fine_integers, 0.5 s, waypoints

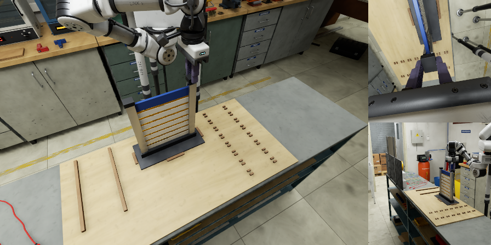R 505 139 341, 0 0 -100, -87 -50 0, 27. Base. Camera 1018 149 695, -66 -5 -75, -6 100 -2
50538,13930,34051,-27158,15739,23,2717,0,0,0

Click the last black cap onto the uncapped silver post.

50602,13873,32718,-27221,15622,19,47,-2,-3,0
